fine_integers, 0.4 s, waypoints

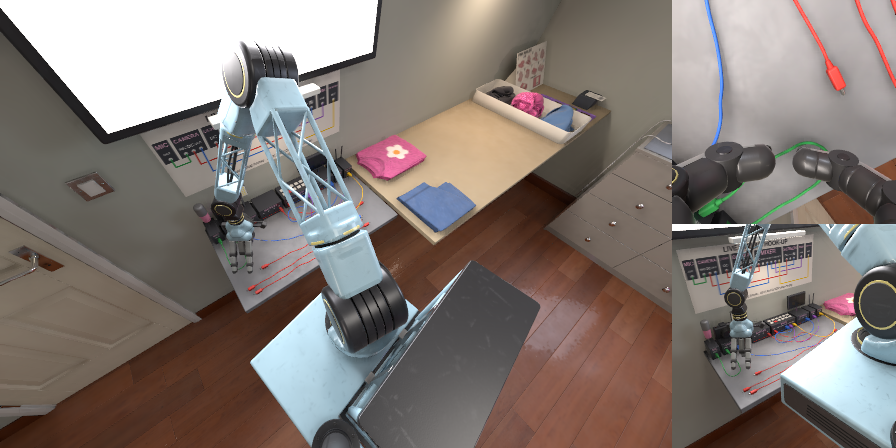R 631 17 91, -2 1 -100, -69 72 2, 13, tips 0 -19 158, 30 125 157, 0 17 160, -30 125 157. Base. Camera -9 151 994, 41 -42 -81, -72 -69 0
63051,1706,9132,11718,-29045,-304,1256,0,-1898,15768,3034,12495,15680,0,1688,15997,-3034,12454,15704,0,0,0

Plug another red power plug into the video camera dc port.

56198,179,8931,18660,-24987,-295,1250,0,-1889,15773,3034,12407,15683,0,1706,16050,-3034,12483,15677,-6,0,1
